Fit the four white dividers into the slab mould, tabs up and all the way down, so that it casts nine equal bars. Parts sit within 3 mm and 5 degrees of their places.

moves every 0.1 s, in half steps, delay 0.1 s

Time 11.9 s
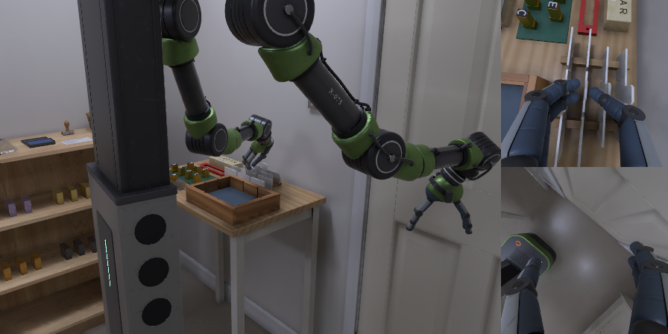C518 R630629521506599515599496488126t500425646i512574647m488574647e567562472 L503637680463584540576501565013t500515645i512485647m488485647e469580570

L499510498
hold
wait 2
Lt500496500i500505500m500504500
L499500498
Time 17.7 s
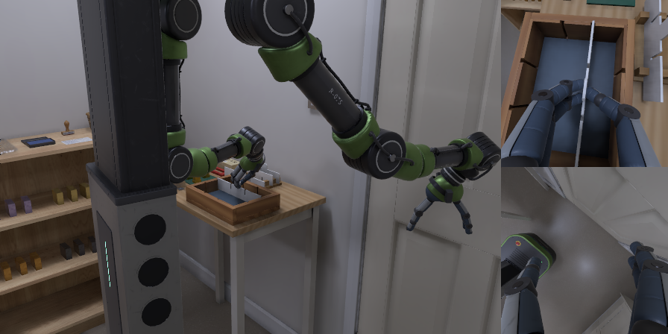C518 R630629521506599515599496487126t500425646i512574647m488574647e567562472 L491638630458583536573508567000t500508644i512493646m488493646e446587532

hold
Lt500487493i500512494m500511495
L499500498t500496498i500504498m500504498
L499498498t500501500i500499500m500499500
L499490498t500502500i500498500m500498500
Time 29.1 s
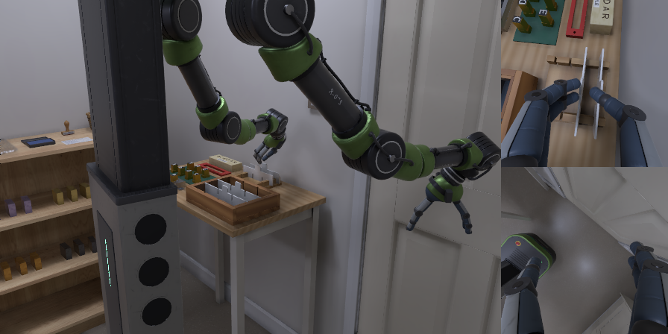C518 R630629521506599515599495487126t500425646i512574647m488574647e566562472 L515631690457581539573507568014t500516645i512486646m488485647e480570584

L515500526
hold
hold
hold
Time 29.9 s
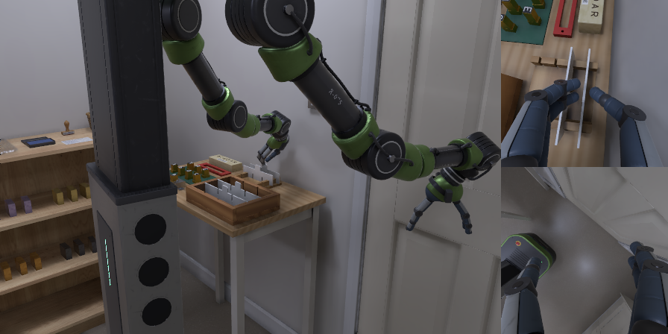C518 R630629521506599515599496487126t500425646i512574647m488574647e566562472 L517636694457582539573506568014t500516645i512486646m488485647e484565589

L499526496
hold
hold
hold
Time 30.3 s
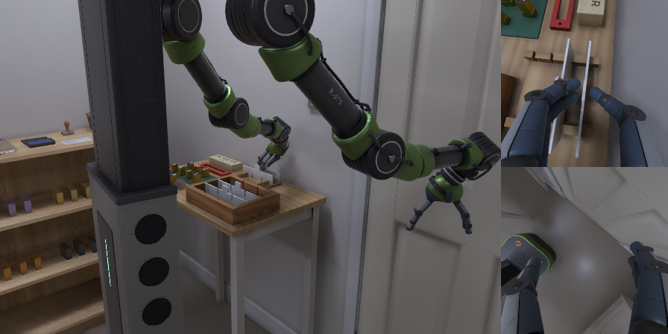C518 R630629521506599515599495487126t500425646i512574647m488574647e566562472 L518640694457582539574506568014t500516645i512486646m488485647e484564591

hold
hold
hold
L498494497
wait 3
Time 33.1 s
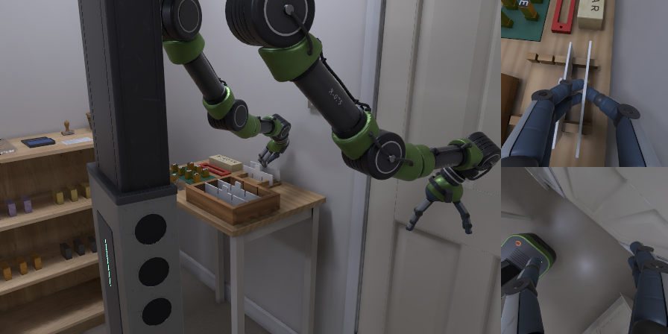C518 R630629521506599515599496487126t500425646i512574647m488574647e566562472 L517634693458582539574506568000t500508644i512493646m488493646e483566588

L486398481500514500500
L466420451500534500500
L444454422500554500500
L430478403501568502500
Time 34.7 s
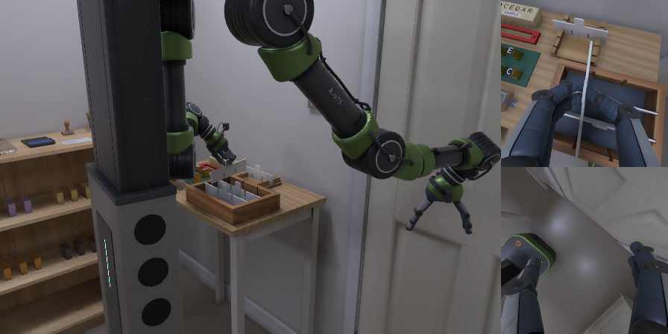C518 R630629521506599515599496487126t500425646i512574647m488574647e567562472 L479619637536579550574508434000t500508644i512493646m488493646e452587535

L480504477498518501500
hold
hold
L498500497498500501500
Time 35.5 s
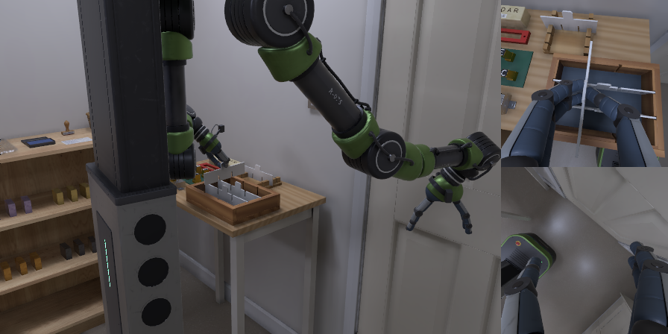C518 R630629521506599515599496487126t500425646i512574647m488574647e567562472 L477620634539580546569508428000t500508644i512493646m488493646e452587536

L496532498502500499500
L496532498
L496526498
L498522497502500499500i500516492
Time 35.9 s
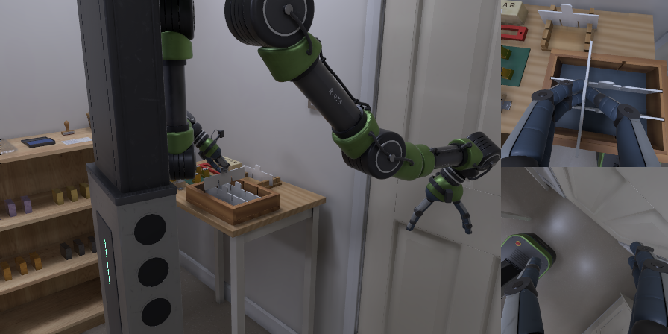C518 R630629521506599515599496487126t500425646i512574647m488574647e567562472 L477625634540579546569508428000t500508644i512493646m488493646e452587535

L496518495
L495514496
L495510496500500503500
L498510497498500504500
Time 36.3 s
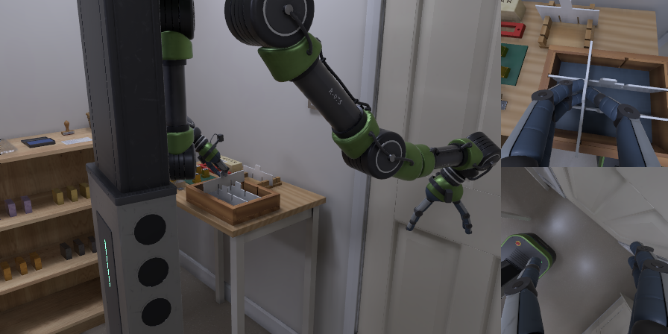C518 R630629521506599515599496487126t500425646i512574647m488574647e567562472 L476628633540579546569508428000t500508644i512493646m488493646e452587534

L502512499496500505500
L503516500495500506500
L502522503
L501532502
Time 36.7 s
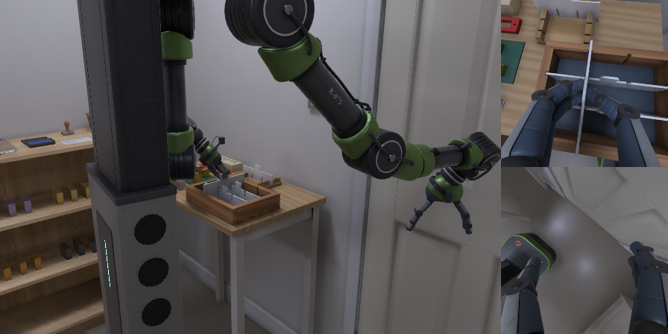C518 R630629521506599515599496487126t500425646i512574647m488574647e567562472 L477631634537582544568508428000t500508644i512493646m488493646e452587536

L500538500
L499538498
L498528497
hold
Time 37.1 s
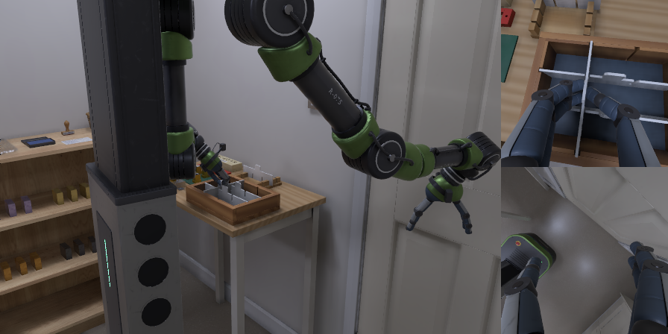C518 R630629521506599515599496488126t500425646i512574647m488574647e567562472 L477638634537582544568508428000t500508644i512493646m488493646e452587536

L499504498
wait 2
L499500498t500487494i500512494m500512494
Lt500496498i500504498m500504498
L499496498t500501500i500499500m500499500
L499490498t500502500i500498500m500498500
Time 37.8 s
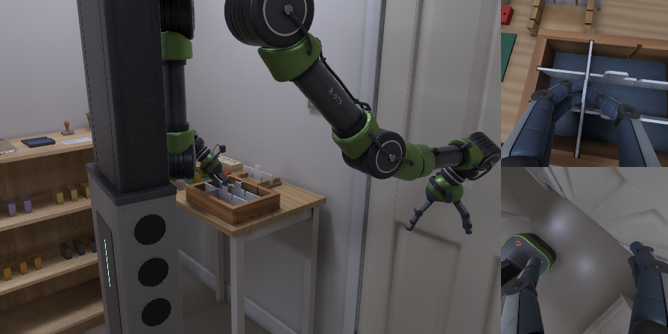C518 R630629521506599515599496488126t500425646i512574647m488574647e567562472 L477638634537582544568509428000t500509644i512492646m488492646e452587536

L499464498t500503500i500497500m500497500
L501436502500498500500t500503500i500497500m500497500
L513430518499482498500i500497500m500497500
L527444540497464500500t500502500i500497500m500497500
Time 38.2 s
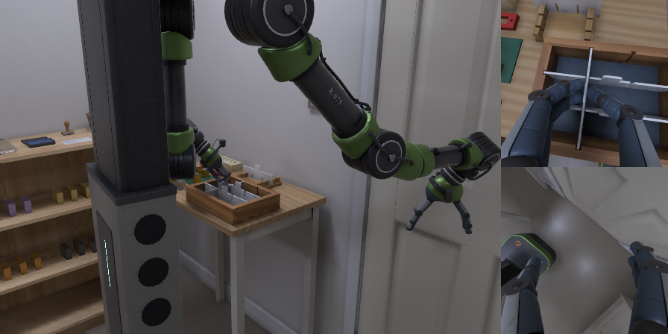C518 R630629521506599515599496487126t500425646i512574647m488574647e567562472 L478630635535582545571508430007t500513645i512489646m488489646e452587536

L543472565497444500500t500502500i500497500m500497500
L554492582496432498500t500502500
L559504593496422498500t500502501
L560506595496420498500
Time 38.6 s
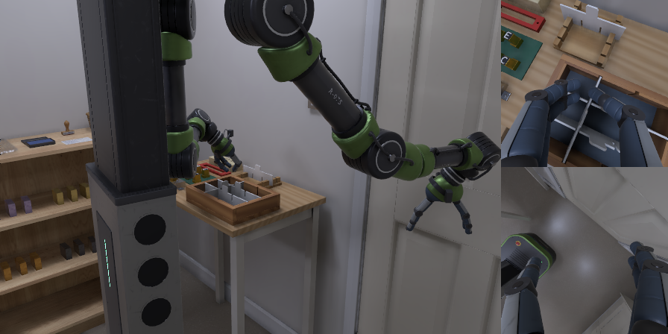C518 R630629521506599515599496487126t500425646i512574647m488574647e567562472 L486627649516583553592507461012t500515645i512486646m488486646e452587540

L562506596496418498500
L562506596497418500500
L563506598499418498500
L563506595499420498500
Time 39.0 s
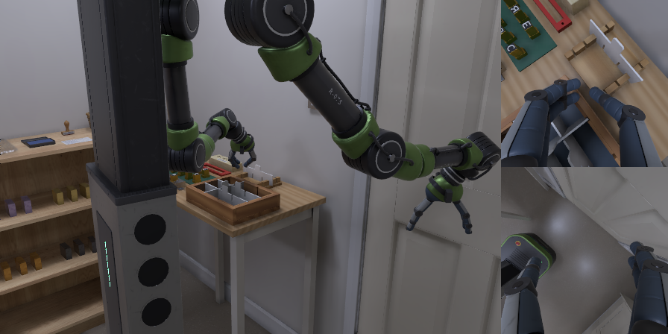C518 R630629521506599515599495487126t500425646i512574647m488574647e567562472 L496629666489585551599506510013t500516645i512486646m488486646e457586554

L561504592499424498500
L557504587499428498500
L547502577499438498500
L538500561499450498500
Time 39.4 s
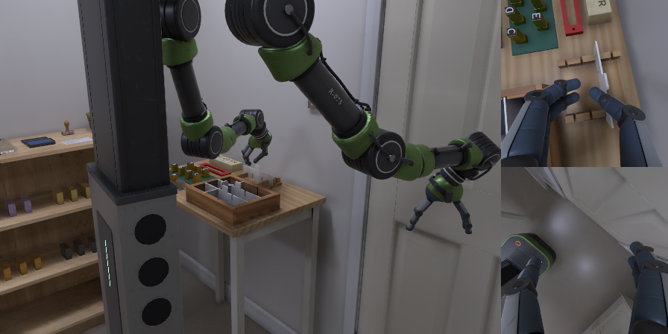C518 R630629521506599515599495487126t500425646i512574647m488574647e566562472 L506630682469586540585506552013t500516645i512486646m488486646e469579572

L525500544500464500500
L518498527500476500500
L508498514500486500500
hold
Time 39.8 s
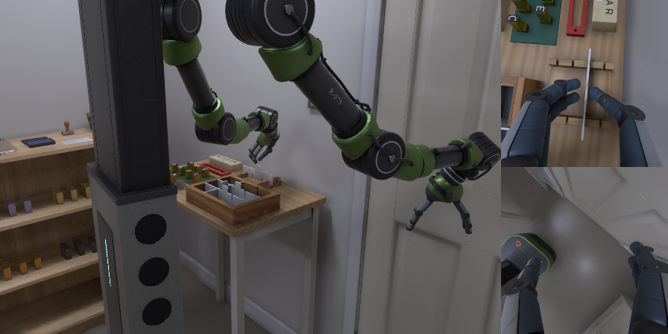C518 R630629521506599515599495487126t500425646i512574647m488574647e566562472 L509630688463586534574506567013t500516645i512486646m488486646e475573582

hold
hold
hold
L498516497
L498534497
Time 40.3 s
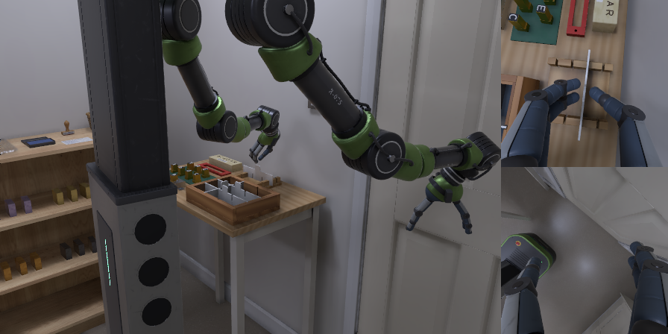C518 R630629521506599515599496487126t500425646i512574647m488574647e566562472 L510631688463586533574506567013t500516645i512486646m488486646e476573582

L499546498
L499542498
L499528498
L498512497
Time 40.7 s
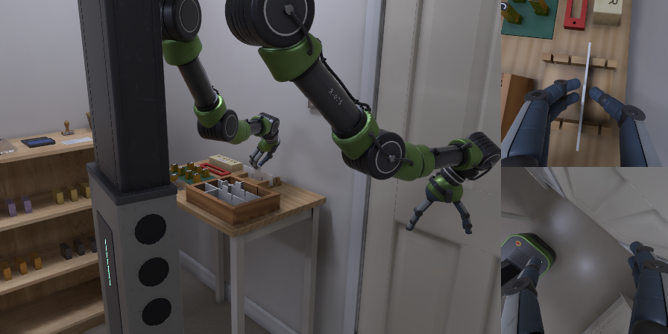C518 R630629521506599515599496487126t500425646i512574647m488574647e566562472 L509639688462586533574506567013t500516645i512486646m488486646e476572583

L499500498502502499500
hold
hold
Lt500496500i500503500m500503500
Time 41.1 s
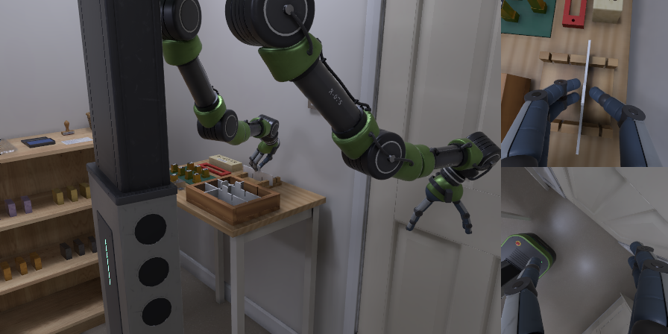C518 R630629521506599515599495487126t500425646i512574647m488574647e566562472 L509639689463586534574506567013t500516645i512486646m488486646e476572583

Lt500495500i500504500m500504500
Lt500495500m500504500
Lt500495500i500504500m500504500
L498498497t500495500i500504500m500504500
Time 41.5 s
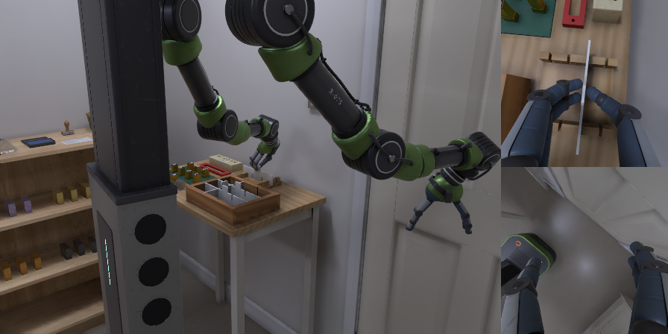C518 R630629521506599515599496488126t500425646i512574647m488574647e566562472 L509639689463586534574506567003t500510646i512490646m488490646e476572583

Lt500495500i500504500m500504500
Lt500497498i500502499m500502499
Lt500489494i500508496m500508496
Lt500482489i500514493m500514493
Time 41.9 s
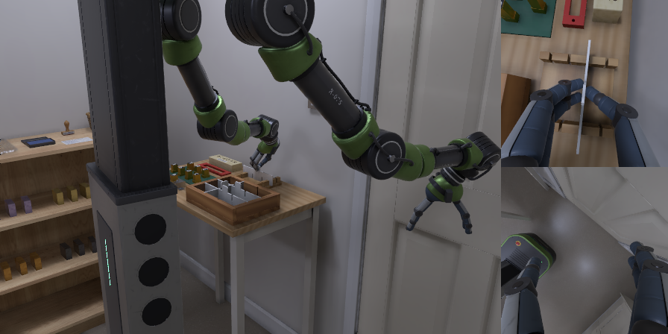C518 R630629521506599515599496487126t500425646i512574647m488574647e566562472 L509639688463586534574506567000t500508645i512491646m488491646e476572583

Lt500480489i500515493m500515493
Li500515493m500515493
L499498498t500482490
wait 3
L499496498
L499490498
L499472498
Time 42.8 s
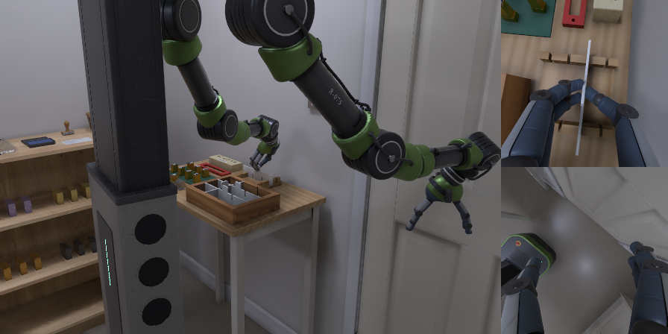C518 R630629521506599515599496487126t500425646i512574647m488574647e566562472 L509639689463586534574506567000t500507644i512491646m488492646e476572583

L499450496
L499416496
L497396490500504500500
L489404461500522500500
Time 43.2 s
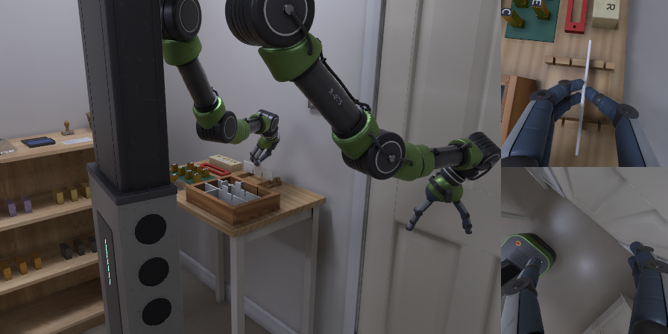C518 R630629521506599515599496488126t500425646i512574647m488574647e566562472 L509629688463586534575505566000t500507644i512491646m488492646e475573581

L478436427501544502500
L467468395501564502500
L463486380501574502500
L463498373501578502500
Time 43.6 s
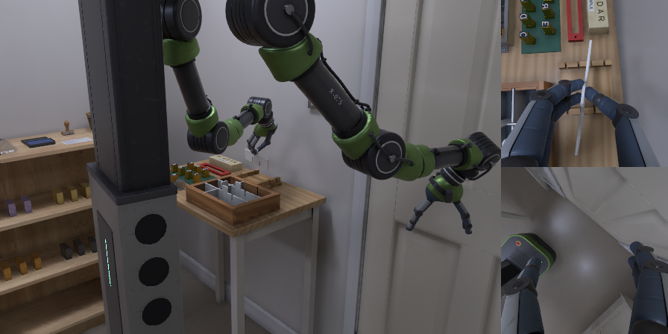C518 R630629521506599515599496488126t500425646i512574647m488574647e566562472 L506619676473586543590506544000t500507644i512491646m488492646e464582564

L463502373501578502500
L464504375501580502500
L464502375501580502500
L464502375501580502500
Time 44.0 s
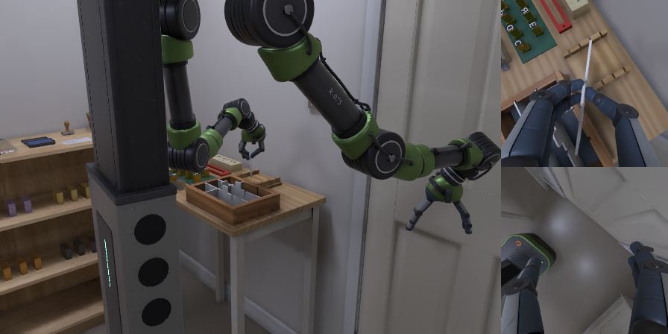C518 R630629521506599515599496488126t500425646i512574647m488574647e567562472 L500619654496585552600507497000t500507644i512491646m488492646e453587544

L464502377500578500500t500483491i500516492m500516492
L466502383500574500500
L468502394500568500500
L473504410500558500500
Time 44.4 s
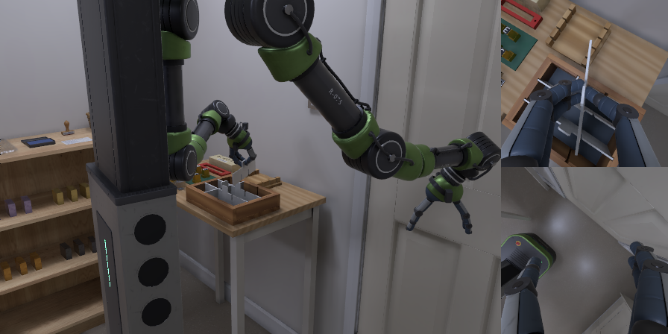C518 R630629521506599515599496487126t500425646i512574647m488574647e567562472 L495619632520585549587508452000t500507644i512492646m488492646e450587529

L478504427500548500500
L483502448500536500500
L488502464498524501500
L493500480498512501500
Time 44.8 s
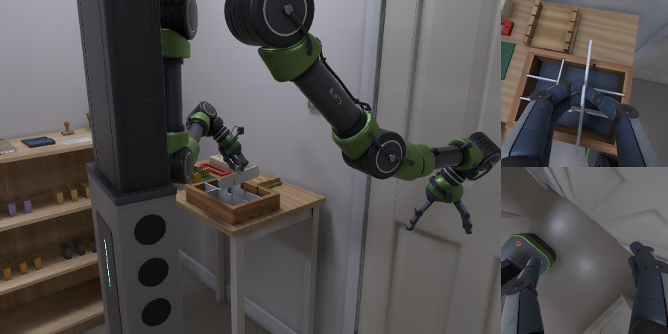C518 R630629521506599515599496487126t500425646i512574647m488574647e567562472 L492619620533584543571508430000t500507644i512492646m488492646e450586524

hold
L498500497
hold
hold
hold
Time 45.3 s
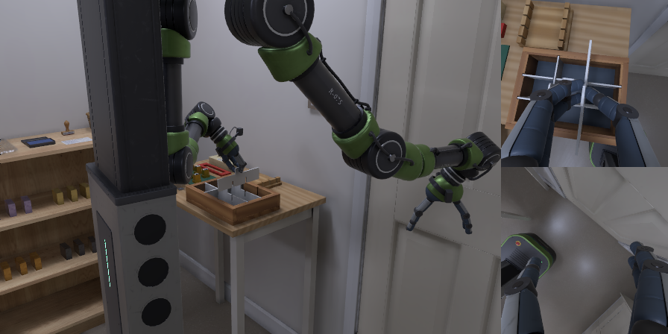C518 R630629521506599515599496487126t500425646i512574647m488574647e567562472 L492619618534585541568508427000t500507644i512492646m488492646e450586524

hold
L497500500
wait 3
L499514498502500499500
L499526498
L499534498503500498500
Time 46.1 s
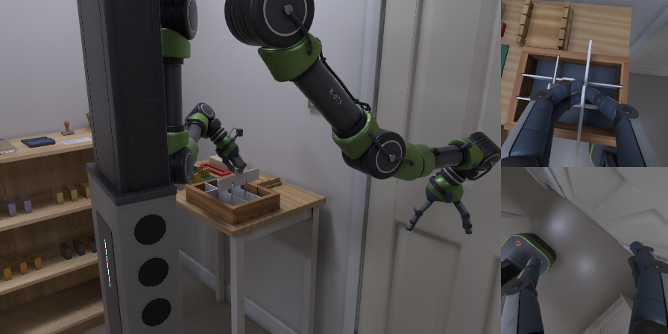C518 R630629521506599515599496487126t500425646i512574647m488574647e567562472 L492622618534584541568508427000t500507644i512492646m488492646e450586523

L497530500
L496524498
L496520498
L496516495
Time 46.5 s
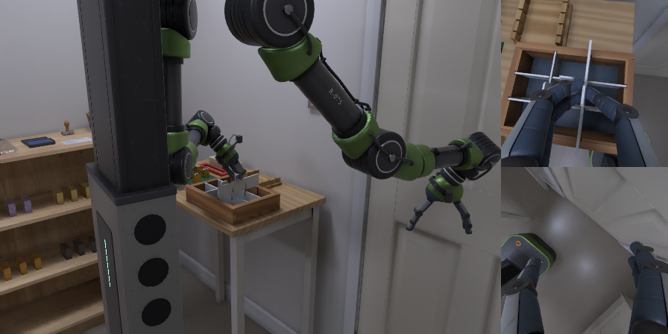C518 R630629521506599515599496487126t500425646i512574647m488574647e567562472 L491627618535584542568509427000t500507644i512492646m488492646e449586522

L494512495
L495510496500500503500
L499510498496500505500
L504514502495500506500
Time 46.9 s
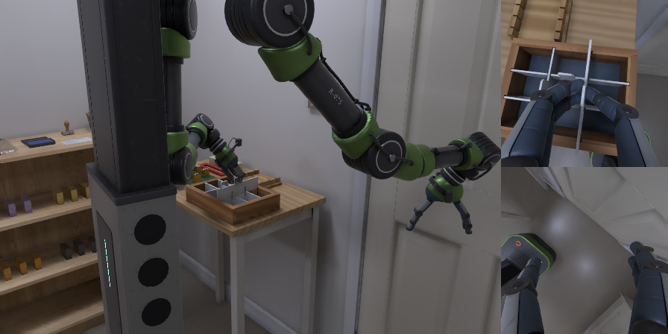C518 R630629521506599515599496487126t500425646i512574647m488574647e567562472 L491629618534584542568509427000t500507644i512492646m488492646e449586522

L502520503495500506500
L502528503
L500536500
L499538498
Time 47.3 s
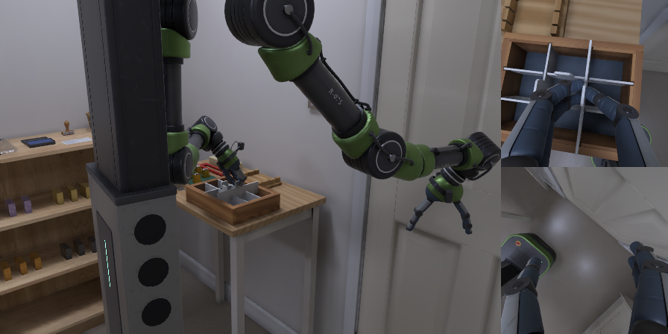C518 R630629521506599515599496487126t500425646i512574647m488574647e567562472 L492634619531586540568509427000t500507644i512492646m488492646e449586524

L499534498t500484492
L499522498
hold
hold
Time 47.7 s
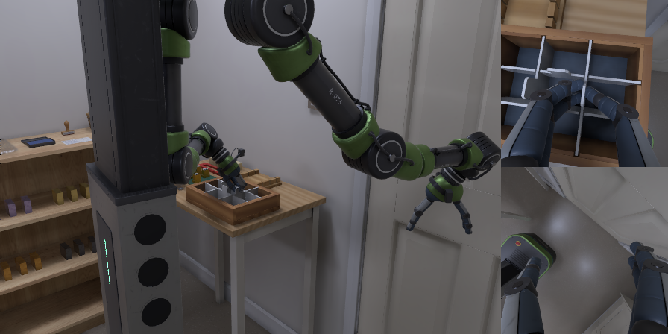C518 R630629521506599515599496487126t500425646i512574647m488574647e567562472 L492638619531586540568509427000t500507644i512492646m488492646e449586524

hold
L497502500t500492496i500508496m500508496
Lt500501500i500501500m500501500
L497498500t500501500i500499500m500499500
L499490498t500502500i500497500m500497500
L499464498t500503500i500496500m500496500
L496434495
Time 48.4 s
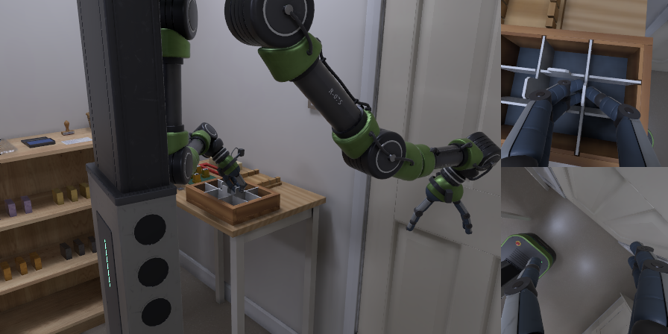C518 R630629521506599515599496487126t500425646i512574647m488574647e567562472 L492637619531586540568509427003t500510645i512489646m488490646e449586524

L484410472505500496500t500504500
L469400445508500491500i500498500m500498500
L460406423513500488500t500503500
L457418415515500486500t500502501i500499501
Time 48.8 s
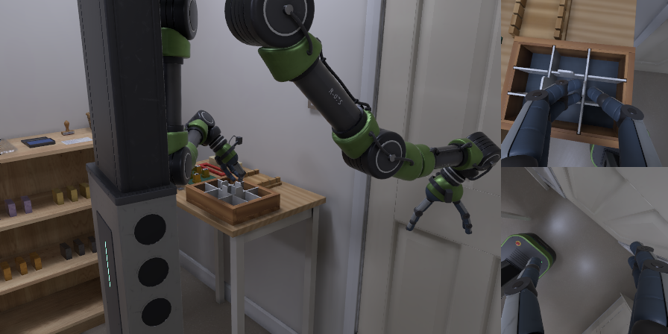C518 R630629521506599515599496488126t500425646i512574647m488574647e567562472 L489622613534584543568510428010t500514645i512487646m488487646e450584514

L463440427513500490500i500499501m500499501
L473460448510500493500
L485480474
hold
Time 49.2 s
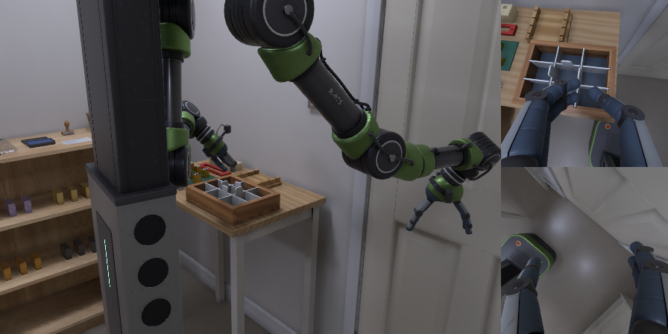C518 R630629521506599515599496487126t500425646i512574647m488574647e567562472 L483611601538578549569511428013t500516646i512485647m488485647e453579501

hold
hold
hold
hold
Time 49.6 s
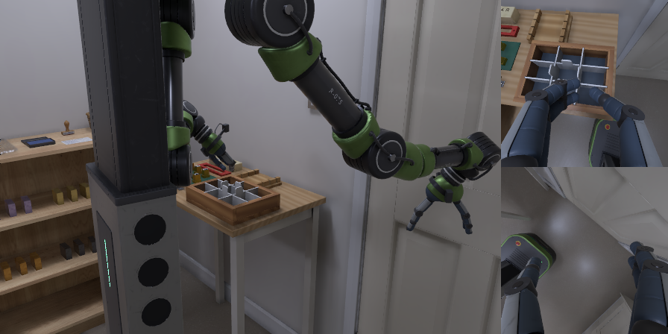C518 R630629521506599515599496488126t500425646i512574647m488574647e567562472 L483611601538578549569511428013t500516646i512485647m488485647e454579501

hold
hold
hold
hold
